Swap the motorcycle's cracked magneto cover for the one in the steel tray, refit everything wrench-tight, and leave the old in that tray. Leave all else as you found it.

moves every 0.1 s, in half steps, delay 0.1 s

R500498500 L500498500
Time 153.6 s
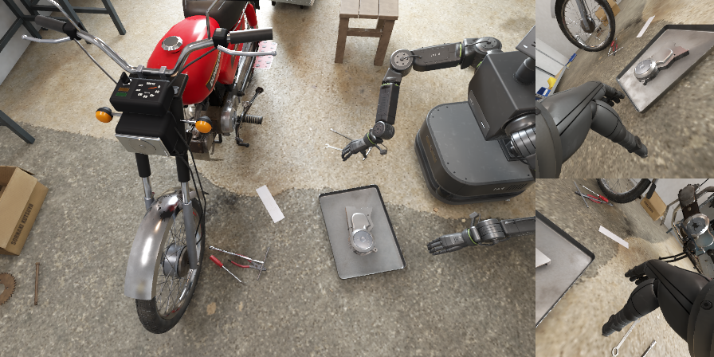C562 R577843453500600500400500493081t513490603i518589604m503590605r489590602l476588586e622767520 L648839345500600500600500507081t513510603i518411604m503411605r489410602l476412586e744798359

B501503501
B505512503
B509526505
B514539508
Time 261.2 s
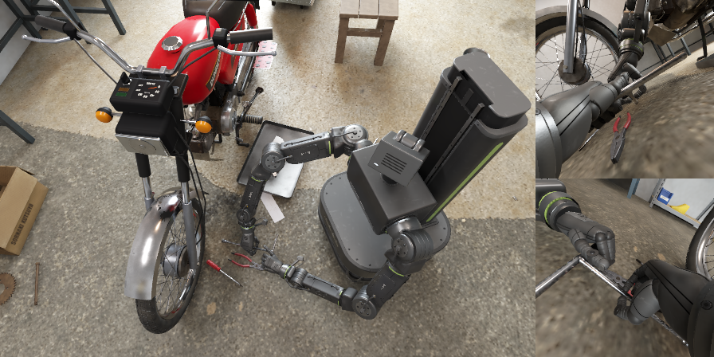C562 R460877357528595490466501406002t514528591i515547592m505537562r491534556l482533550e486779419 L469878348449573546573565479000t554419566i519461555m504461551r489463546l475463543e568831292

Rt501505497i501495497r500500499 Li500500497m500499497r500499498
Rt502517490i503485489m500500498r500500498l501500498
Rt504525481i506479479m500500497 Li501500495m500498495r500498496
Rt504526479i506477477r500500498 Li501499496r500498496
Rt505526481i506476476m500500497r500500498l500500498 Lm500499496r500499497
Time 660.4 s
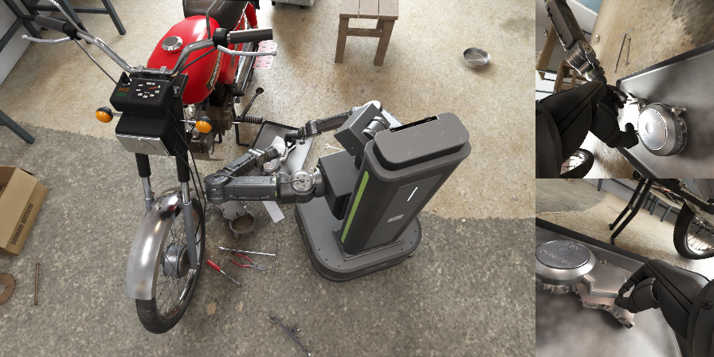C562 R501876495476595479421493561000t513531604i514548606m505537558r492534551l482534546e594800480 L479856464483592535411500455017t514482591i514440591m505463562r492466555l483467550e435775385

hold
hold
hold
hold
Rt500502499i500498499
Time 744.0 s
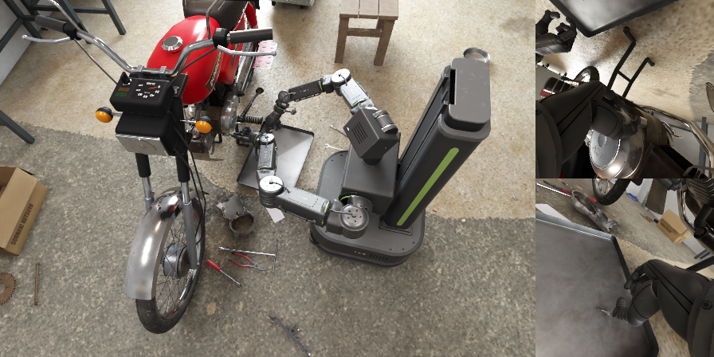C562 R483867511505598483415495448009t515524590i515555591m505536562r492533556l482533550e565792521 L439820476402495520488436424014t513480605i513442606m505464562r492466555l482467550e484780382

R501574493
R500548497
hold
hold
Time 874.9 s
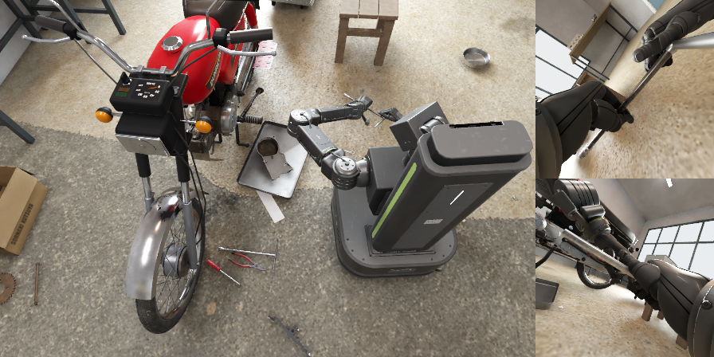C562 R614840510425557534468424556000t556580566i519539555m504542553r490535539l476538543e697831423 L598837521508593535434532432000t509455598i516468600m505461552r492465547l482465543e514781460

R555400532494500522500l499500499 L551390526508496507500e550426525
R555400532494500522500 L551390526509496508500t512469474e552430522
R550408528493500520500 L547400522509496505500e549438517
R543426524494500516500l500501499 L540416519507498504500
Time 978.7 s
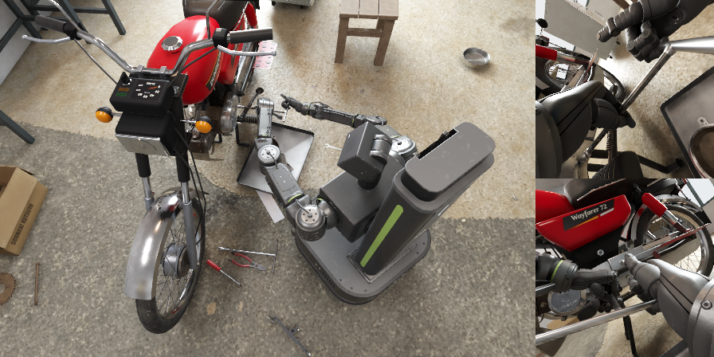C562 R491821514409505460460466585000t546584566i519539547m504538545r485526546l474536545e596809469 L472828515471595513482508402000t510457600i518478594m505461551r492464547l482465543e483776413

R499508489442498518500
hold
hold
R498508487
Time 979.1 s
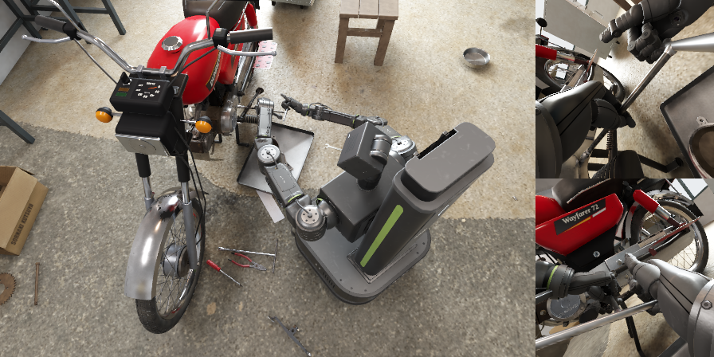C562 R491821514408501460462472588000t546584566i519539547m504538545r485526546l474536545e596809468 L472827514471595513482508402000t510457600i518478594m505461551r492464547l482465543e483776413

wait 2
R498504490465494512500 L502470501
R500500494479494511500 L503474500
R500492497492494509500 L503478500
R500488497496496507500 L504482498
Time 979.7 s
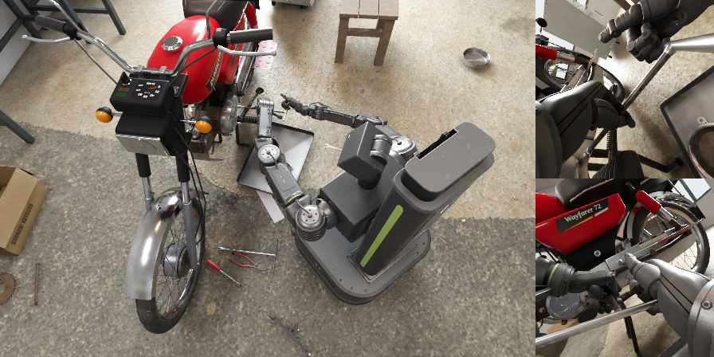C562 R491821514408504460461468586000t546584566i519539547m504538545r485526546l474536545e596809469 L472827515471595513482508402000t510456600i518478594m505461551r492464547l482465543e483776413

R500482497500496506500 L503486497
R500482497505496504500i500501497m500502497r504509492l501502498 L504490495i505520478
R500486497499496504500t502499500i500499506m499498507r504505501l501501505
R500490497t505498501i499505526m499503528r505508520l501507522
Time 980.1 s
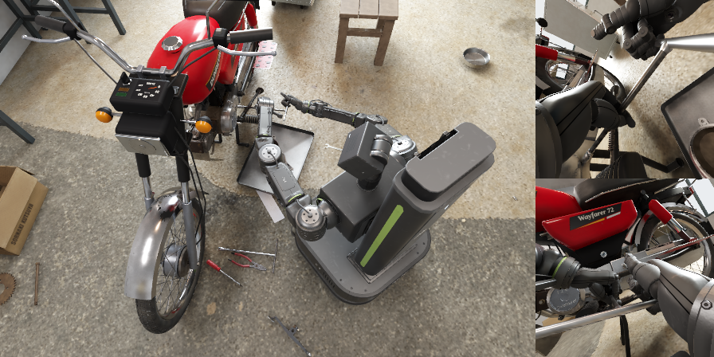C562 R491819514409511461460456581000t546584566i519539547m505538545r485527544l475536545e596807469 L472826515471595512483507402000t510456599i518478594m505461551r492464547l482465543e484776413

Rt507497501i500522539m498526546r505524538l500518529 Lt510465472i506521477
Rt506497501i501528534m500534540r504539541l498524525
Ri501524517r500546525l497522513
R497498497493496505500t502499500i500513505r498521509l498510504 L503494497i506522476
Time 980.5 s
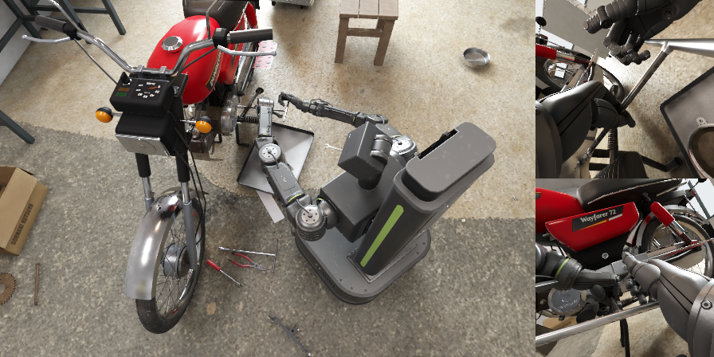C562 R491818515409511461460456581000t551582567i519547578m504547582r490536573l476545570e596807470 L472826515472595511483507402000t510456599i518477595m505461550r492464547l482465543e484776413

Ri500506501m500506501r499507501l499501500
Rr500498499
hold
hold
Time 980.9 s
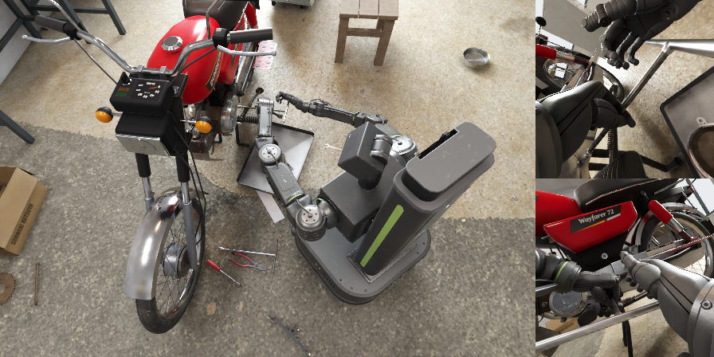C562 R491818515409508460460458582000t554580567i519568588m504571593r489566589l473558577e596807470 L472827515471595512483507402000t510456599i518477595m505461550r492464547l482465543e484776413

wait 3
R498502496507498501500
R497504495517498499500
R497510495527498497500
R497512497535498496500
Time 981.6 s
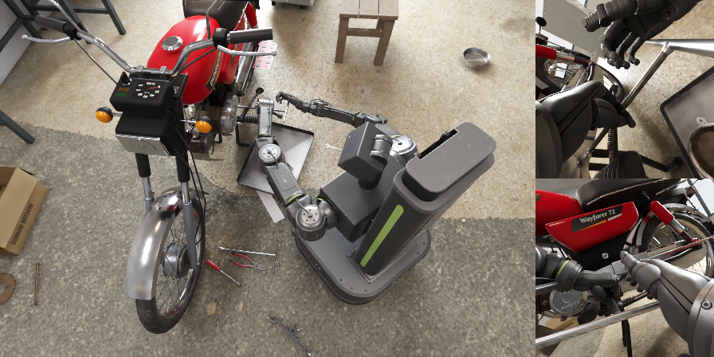C562 R491818514409510460460456580000t554580567i519568588m504571593r489566588l473558577e596807470 L472827515471595512483507402000t510456599i518478594m505461550r492464547l482465543e484776413

R497516497538498496500
R498516499541500496500 Li505520478
R498518496542500494500
R498518493542500494500
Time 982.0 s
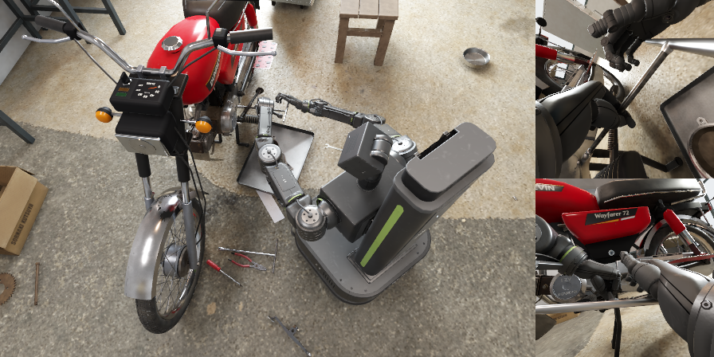C562 R491821514410521463458441569000t554580567i519568588m504571593r489566588l473558577e593807469 L472826515471595512483507402000t510456599i518478594m505461550r492464547l482465543e484776413

R499522492541500493500 Li506521476
R498522490539500495500
R498524490539500495500
R496522489539500495500
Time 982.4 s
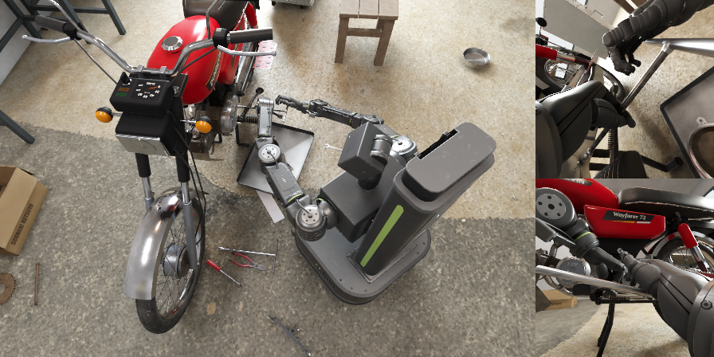C562 R491825514410531469456429555000t554580567i519568588m504571593r489566588l473558577e592807469 L472826514471595512483507402000t510456599i518478594m505461550r492464547l482465543e483776413

R496520489534500495500
R496516489527500497500
hold
hold
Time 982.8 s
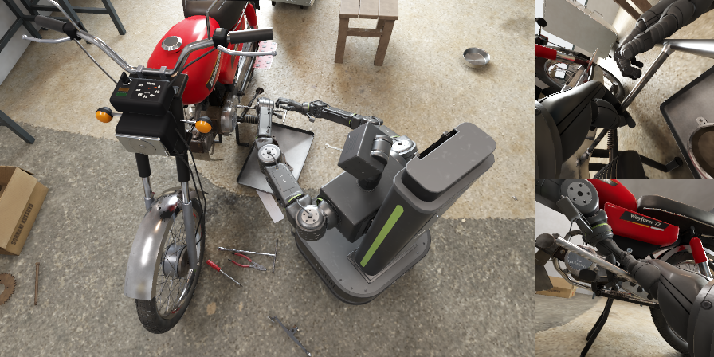C562 R491829513412541478453420537000t554580567i519568588m504571593r489566588l473558577e591808468 L472827514471595512482507402000t510456599i518478594m505461550r492464547l482465543e483776413

Li505520478
R498500496500500500500
Ri500489494m500488494r501488494l502491494
Li506521476
Ri499490494m500488493r501489493l501492494
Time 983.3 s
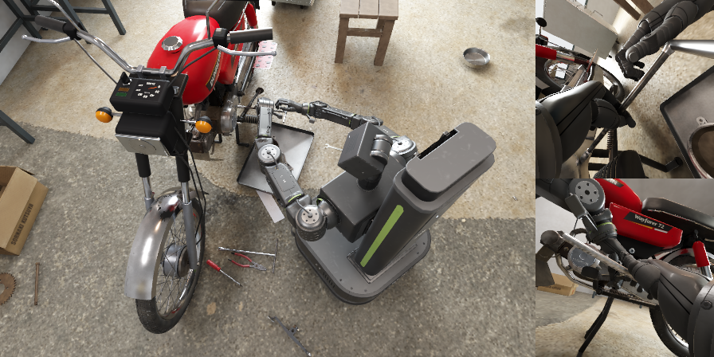C562 R491830513412543479453419534000t554580567i519565587m504568592r489563587l474556576e591808468 L472827514471595512482507402000t510456599i518478595m505461550r492464547l482465543e483776413

Ri499491493m500490492r500491492l501493493
Ri500492492m500491491r500492491l500494493
Ri500493492m500492491r500493491l500495493
Ri500495491m500494491r500495491l500496492
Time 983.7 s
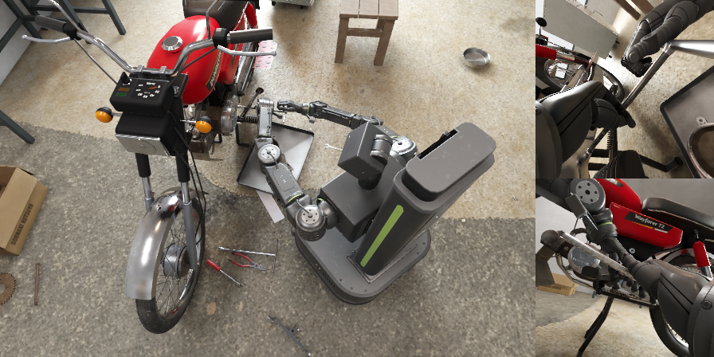C562 R491830513412543479453419534000t554580567i519552577m504553581r490549577l475545566e591808468 L472827514471595512482507402000t510456599i518478594m505461550r492464547l482465543e483776413

Ri500495491m500495490r500495491l501496492
Ri500495491m500495490r500495490l500496492
Ri500495491m500494490r500495490l500497492 Li505520478
Ri500496491m500495490r500496490l500497492
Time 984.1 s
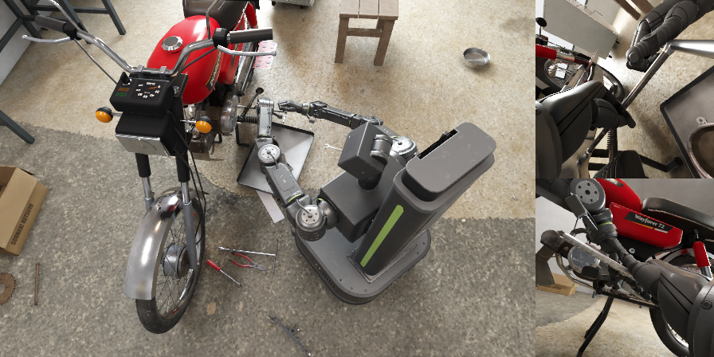C562 R491830513412543479453419534000t554580567i519545566m504546569r490542565l476540556e591808468 L472827514471595512482507402000t510456599i518479594m505461550r492464547l482465543e483776413

Ri500500501m500500501r500500501l500500501
Ri500500499m500500499r500500499l500500501 Li506521475
Ri500500499m500500499r500500499l500501500
Rm500500497r500500498l500500499
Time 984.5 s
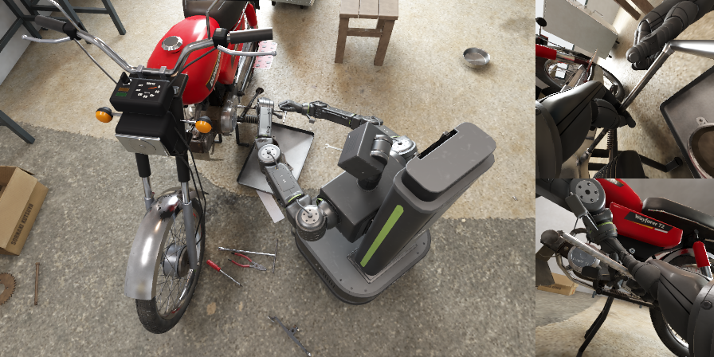C562 R491830513412543479453419534000t554580567i519542562m504542564r490540560l475538553e591808468 L472827514471595512483507402000t510456599i518478594m505461550r492464547l482465543e483776413

Ri500500497m500500497r500500497l500500499 Li505520477
Ri500500497m500500496r500500497l500500499
Ri500500496m500500496r500500496l500500498
Ri500500496m500500496r500500497
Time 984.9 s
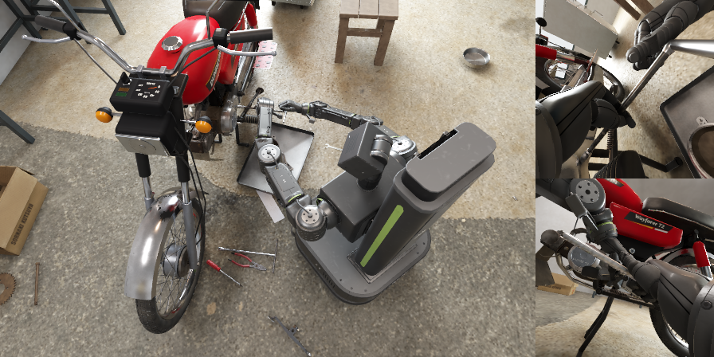C562 R490830513412543479453419534000t554580567i519542559m504542560r490540556l475538551e591808468 L472827514471595512483507402000t510456599i518478594m505461550r492464547l482465543e483776413

Rm500500496r500500497l500500498
Ri500500496m500500496r500500497
Rm500501496r500501497l500500498
Rm500501496r500501497
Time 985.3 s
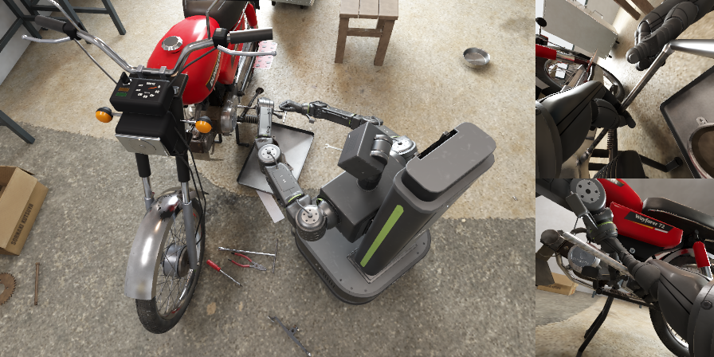C562 R490830513412543480453419534000t554581566i519541558m504542555r490540552l475538549e591808468 L472827514471595512482507402000t510456599i518479594m505461550r492464547l482465543e483776413

Ri501500496m500501496r500501497
Rl500500498
Rm500501496r500501497 Li505519479
R503498497i500500496r500501497 L505490497
R519498493m500501496l500500499 L522490496501500498500
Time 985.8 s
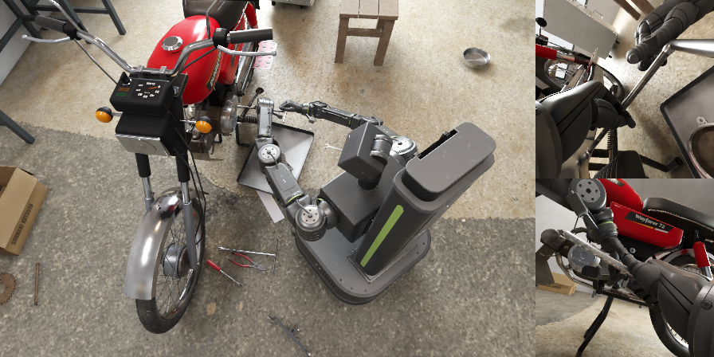C562 R490830513412543480452419534000t554581566i519540557m504542554r490539549l475538546e591808468 L472827514471595512482507402000t510456600i518479594m505461550r492464547l482465543e483776413

R538496490i500500496r500501497l500500499 L539486492504500498500i505520477
R553476488502498501500i500500496m500501496 L554468486505500497500
R556452488506498500500i500500496r499501497l500500499 L556452482507500495500
R550428485510496498500i500500496m500501496 L550430480508500494500
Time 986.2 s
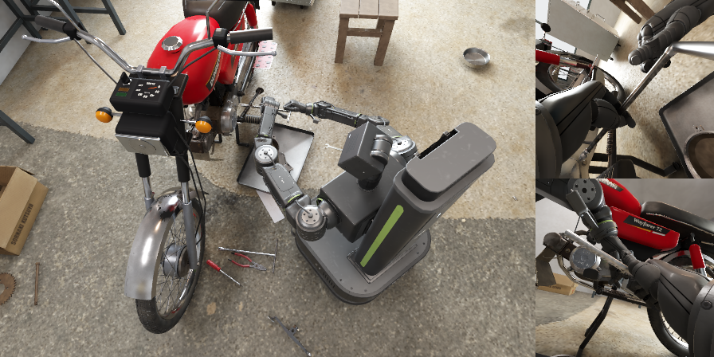C562 R496828511412543480453418533000t554581565i519540556m504541553r490538548l475538545e598809468 L478824514471595514483510402000t510456600i518478594m505461550r492464547l482465543e480775412

R540418479512496495500i500500496r500501497l500501499 L538420475508500494500e459450477
R524426460514496496500r500501497 L521428455508500494500e441454461
R509442438517498496500i500501496m500501496r500501497l500501499 L507446432508500497500
R497460418515498498500i500501496r500501497 L496464414508500497500
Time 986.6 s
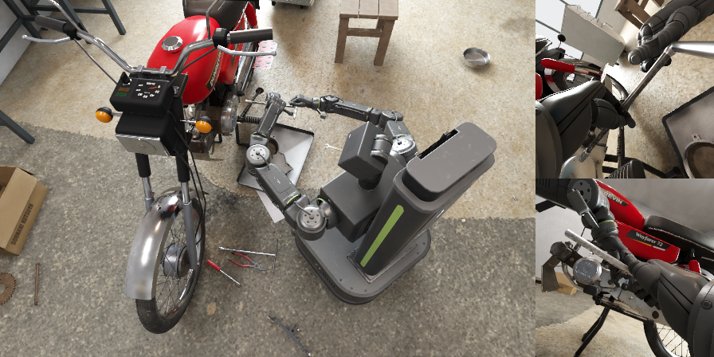C562 R502817509413546482450418528000t553582565i519538554m504541553r490538547l475538545e611804471 L484813510473595519484514402000t510456600i518478594m505461550r492464547l482465543e472767407

R491470410515500498500r500501497 L489474406508500497500
R488484407515500498500i501501496 L486486403508502497500
R485496407515500498500i501501496r500501497l500500499 L484498403507502495500
R483504408515498498500 L481508403507502495500
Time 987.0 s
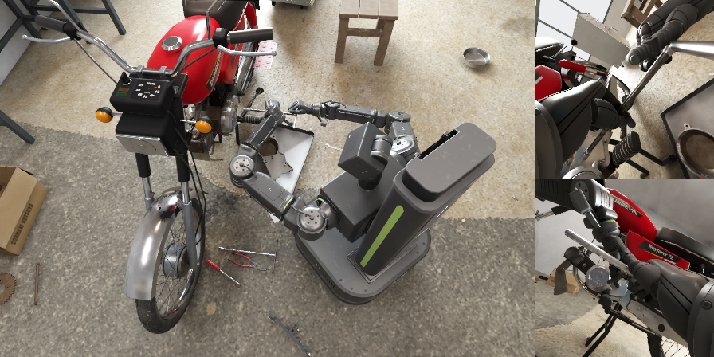C562 R502812495414549487449416520000t553582565i519537553m504541553r490537545l475538544e619805470 L483809496474593524484520403000t510456599i518478594m505461550r492464547l482465543e459765395

R483512410515498498500i500501496r500502497 L480516405507502495500
R482526418518498497500i500501496r500502497l500501499 L479530415507502498500i505520479
R481544433518500497500 L480548429507502498500e466530433
R480562453518500497500r500502497 L480568450507500498500
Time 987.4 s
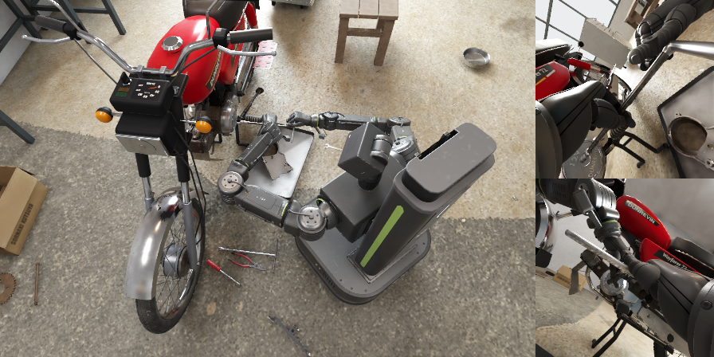C562 R498815478415552492447416510000t553582565i519536548m504541553r490536542l476538544e620809466 L480812479475592530484526405000t510456599i518477595m505461550r492464547l482465543e449768381

R478572470515500498500i500502499 L478576467507500495500i506522474
R472560486513500498500r499502497 L473564485505502497500
R469538496l499501499 L468540494504502498500
R476516500i500502499 L476518500i505520477
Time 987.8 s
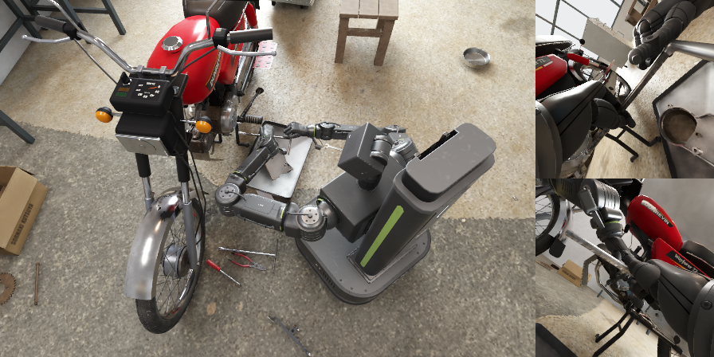C562 R495825474416553497446416504000t553582565i519537547m504541553r490536540l476538544e616817461 L476823474476591533484530406000t510456599i518478594m505462550r492464547l482465543e446776373

R486506501 L486504501
hold
Ri500503500
hold
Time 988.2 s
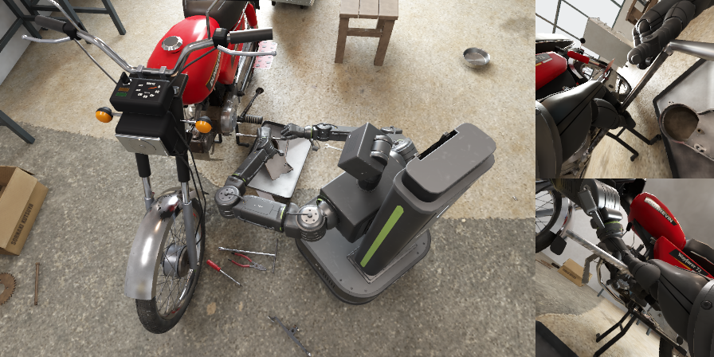C562 R492827474416554497446416503000t553582565i519537547m504541553r489536539l475538543e613818461 L473825474476591534484531406000t510456599i518479594m505462550r492464547l482465543e446778372

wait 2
R489502501 L490500499501502498500
R479504500 L479504500
R473504500 L473504500i505519479
R477502501 L477500501
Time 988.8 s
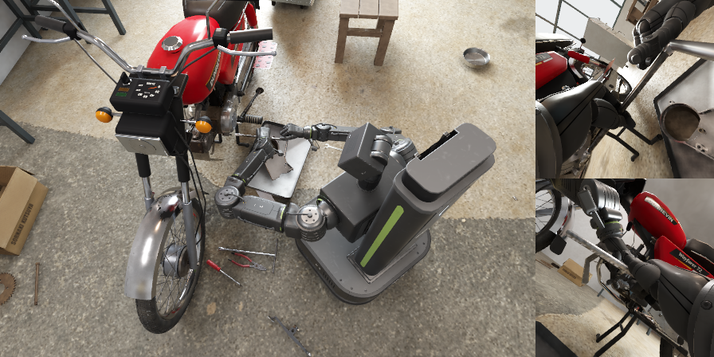C562 R491828474416554497446416503000t553582565i519537547m504541553r489536539l475538544e611819461 L472826474476591535484532406000t510456599i518479594m505462550r492464547l482465543e446778371

hold
R493498502l500501499 Li505520477
hold
hold
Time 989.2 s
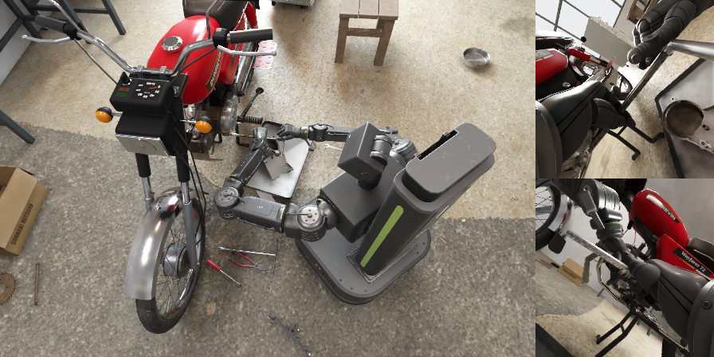C562 R487828474416554497446416503000t553582565i519537547m504541553r489536539l475538543e609819461 L469826474476591535484532407000t510456599i518478594m505462550r492464547l482465543e445777370

R500500500 L501498498
hold
Rl500501499
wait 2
R497498500 L498496499i505519479
R496498499 L497496497
R494498500 L494496498
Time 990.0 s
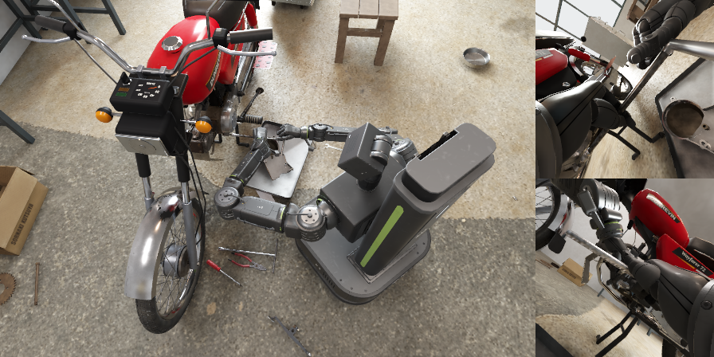C562 R487828474416554497446416503000t553582565i519537547m504541553r489536539l475538543e608819461 L468826474476591535484532407000t510456599i518478594m505462550r492464547l482465543e445777370

R494498500l500501499 Li505520477
R494498500 L496496499
L496496499
R496500499
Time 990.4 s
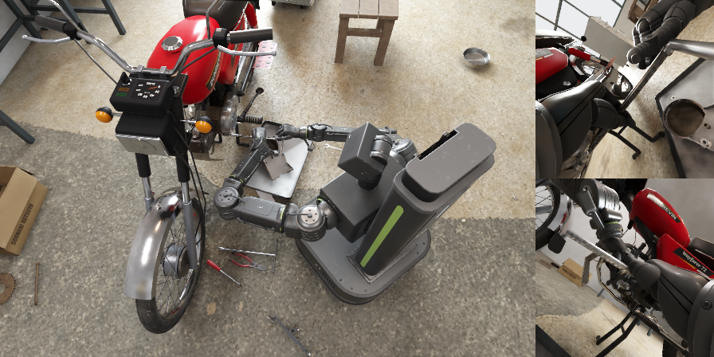C562 R486828474416554497446416503000t553582565i519537547m504541553r489536539l475538543e607819461 L468826474476591535484532407000t510456599i518478594m505462550r492464547l482465543e445777370

R497500500 L497498497
L498498499
Rl500501499
R500498500
Li505519479
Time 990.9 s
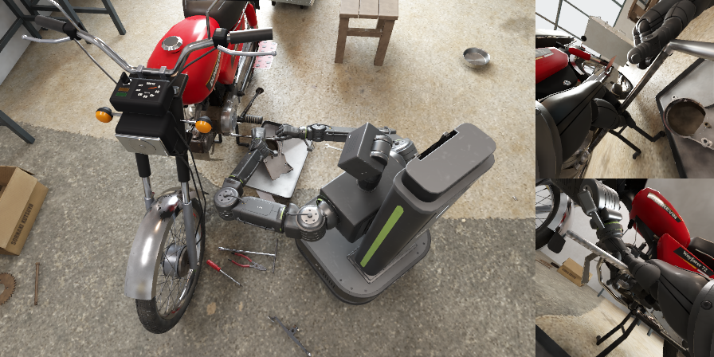C562 R486828474416554497446416503000t553582565i519537547m504541553r489536539l476537543e607819461 L467826474476591535484532407000t510456599i518479594m505462550r492464547l482465543e445777370

R500498500
hold
Li505520478
hold
hold
R497498500 L498496499i506521476
R494498500 L496496499
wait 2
Rl500501499 L498498499
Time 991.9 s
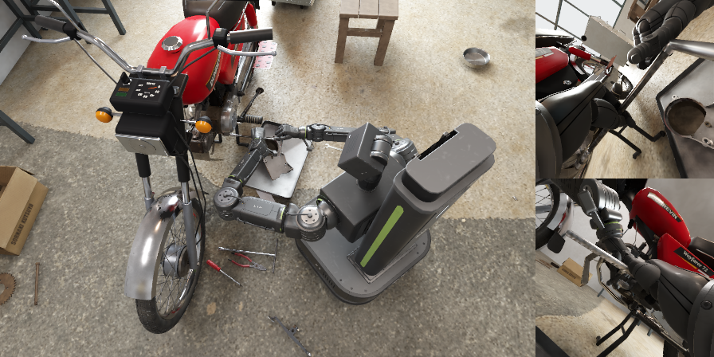C562 R485828474416554497446416503000t553582565i519537547m504541553r489536539l476537543e606819461 L466826474476591535484532407000t510456599i518478594m505462550r492464547l482465543e445777370

Li505520478
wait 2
R496502499489500501500 L497498500i506521477
R495504496476500503500
R494508495465500507500
R494508492459500507500 L496498499
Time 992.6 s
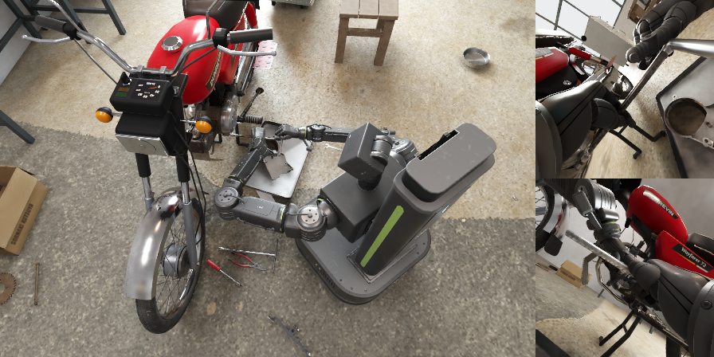C562 R485828474415552493447415509000t553582565i519537547m504541553r489536539l476537542e606820460 L466826475476591535484532407000t510456599i518478595m505461550r492464547l482465543e445777370

R495506493469500505500
hold
hold
hold
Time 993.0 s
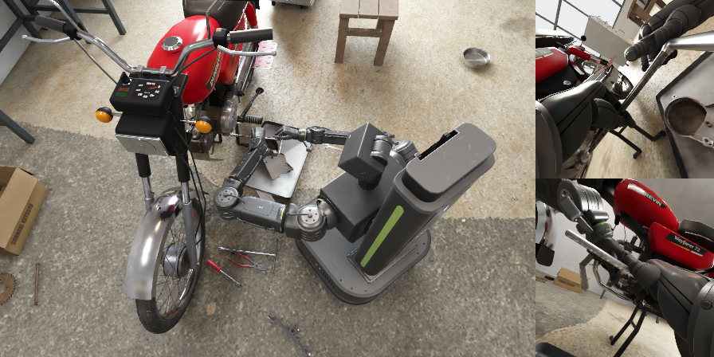C562 R485829473413548486450416522000t553582565i519537547m504541553r489536539l476537542e605822458 L466826475476591535484531406000t510456599i518478594m505461550r492464547l482465543e445777370

Lt509466475i505519480
R497498497i500501498m500501496r500501498l500500499 Lt508472482i504514487
Ri500499507m500499506r501497508l500498506 Lt506478488i502510493l500500499
Ri499507527m500509528r501501528l500504523 Lt505484493i501505496
Ri500524539m500523537r500520545l498517532 Lt504488496i501503498
Ri499534533m500530532r499530540 Lt504490497i501503498
Rt500500501i499524516l498515512 Lt504490497i500500501l500500501
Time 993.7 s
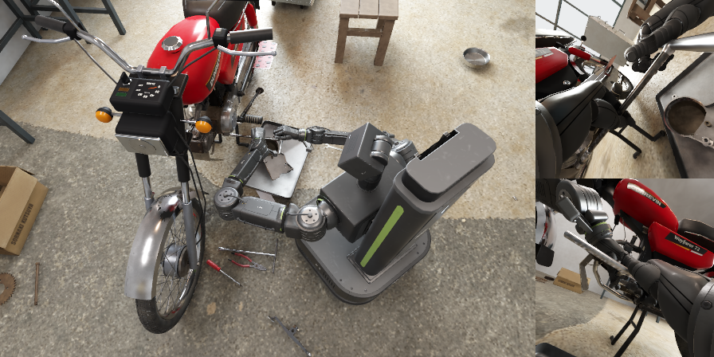C562 R485829472413548485450416523000t554581566i519541572m504546578r490535565l476539563e605822458 L466826474476591535484532407000t510459602i517475597m505461551r492464547l481465542e445777370

Ri502512504m500512505r499518507l499508504 Lt505490497i500500501
Ri501504501r500508502l499506502 Lt506490497i500499501
Rm500502500 Lt506491497
hold
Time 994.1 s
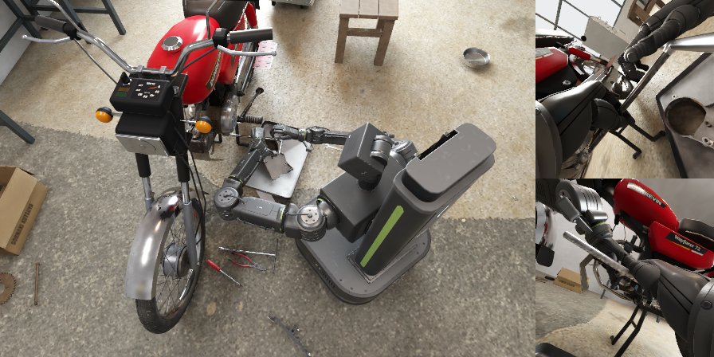C562 R484829472414548485450417523000t555580567i519566588m504569593r489563588l474555576e605822458 L466827474476591535484532407000t508462603i517472599m505461551r492464547l481465543e445777370

R498498499
R504488501 Lt507492498
R509476505 Li500499500
R519462509t499500500
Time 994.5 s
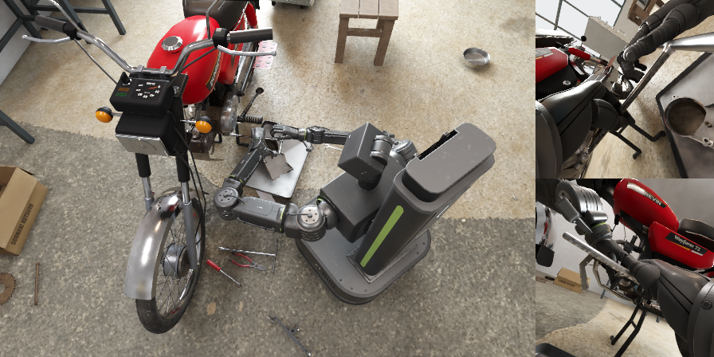C562 R485828472414548485450417523000t554580567i519567588m504571593r489565589l473558577e605822458 L466826474476591535484532407000t508463603i517472599m505461550r492464547l481465543e445777370

R531452514
R549446514 Li499496503
R563446516
R563454513
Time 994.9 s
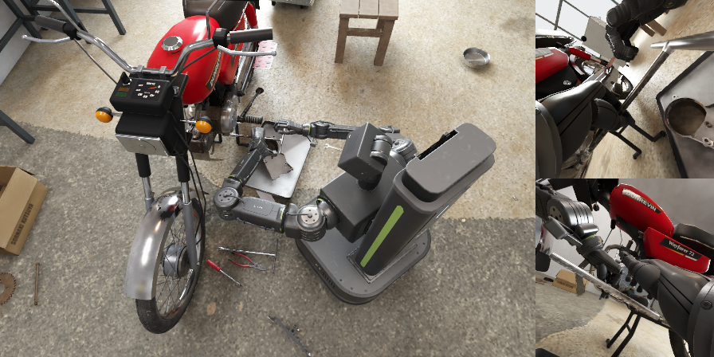C562 R490821475414548485449417523000t554580567i519567588m504571593r489565589l473558577e610818462 L466826474476591535484532407000t508462603i517473599m505461551r492464547l481465543e445777369

R550464509
R530478505
Li499496502
R506496500
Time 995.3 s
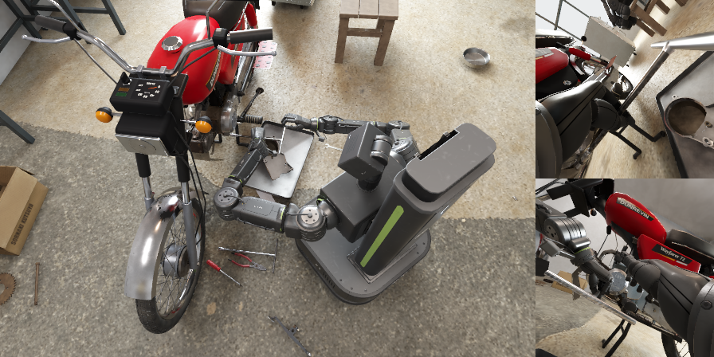C562 R498815476414548485449417523000t554580567i519567588m504571593r489565589l473558577e620813464 L466826474476591535484532407000t508462603i517472599m505461551r492464547l481465543e445777369

R501498498
hold
Lt508491497
Ri500502501
Rt499502499i501515506m500508505r499503502
Rt497504498i502533505m500527508r499518507l499507504 Lt508492498
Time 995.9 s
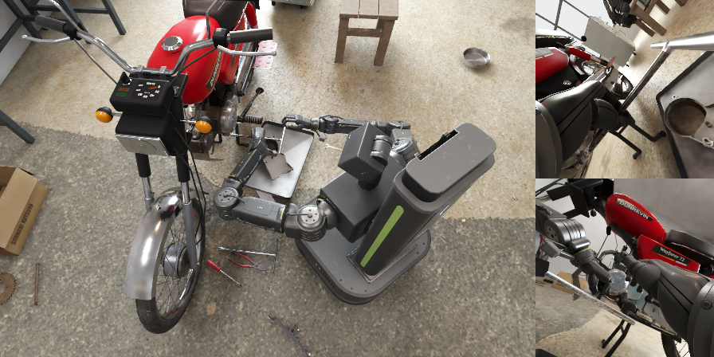C562 R499815476414548485450417523000t554580567i519569589m504571593r489565589l473558577e620813464 L466826474476591535484532407000t508462603i517472599m505461551r492464547l481465543e445777370

Rt494506496i503544495m500543502r498537506l497522507
Ri502534489m500544492r497547494l495536501
Rt495503498i501518490m500529488r497537487l495536491
Ri500507495m500513490l497520491
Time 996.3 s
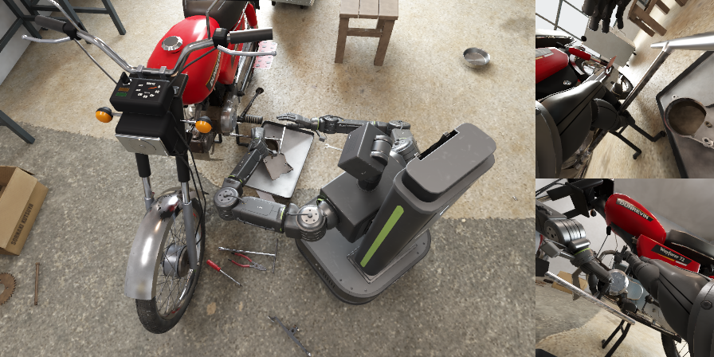C562 R499815476414548485450417523015t549586564i522612589m504613598r487601595l470580584e620813464 L466826474476591535484532407000t508462603i517472599m505461551r492464547l481465543e445777370

Rt499500501i500501499m500503496
Rt500496506i501494506m500481512r500493506l500499501 Lt508493497
Rt496490511i502485512m500433513r503454519l502483510
Rt489485513i502483513m500411481r506418498l509446507 Lt507493497
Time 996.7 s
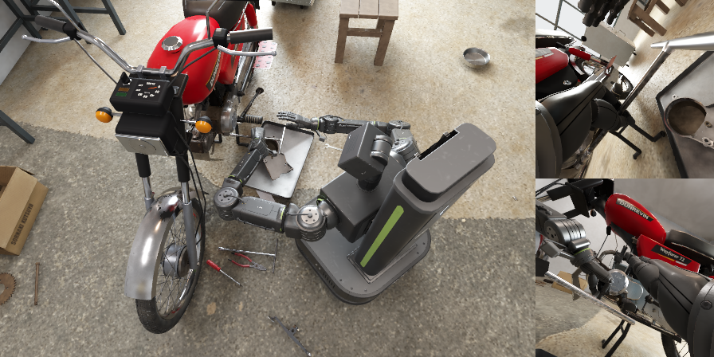C562 R499815476414548485450417523018t546585567i523614587m504615597r485616588l467599576e620813464 L466826474476591535484532407000t508462603i517472599m505461551r492464547l481465543e445777370

Rt483484510i501482512m501432451r506423462l513434480 Lt507494498i500495503
Rr507457450l510453462
Rt492493503r503491467l506483464 Lt506494499
Rt497498500i500496501m500501494r499500487l503499484 Li501497501
